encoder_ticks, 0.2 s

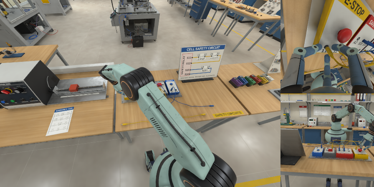R joints -32 57 58 -23 76 140, 525 249 71, -6 -41 -91, -14 -90 41, 30, tips 0 -25 147, 20 11 146, -19 11 147. Torso joints 275. Base. Camera 45 199 716, 58 -8 -81, -14 -99 0
1684,2700,2710,1783,2909,3646,30,0,-25,147,20,11,146,-19,11,147,275,0,0,2048

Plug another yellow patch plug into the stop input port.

1717,2642,2794,1856,2810,3655,35,0,-32,149,19,11,146,-20,11,147,275,0,0,2048
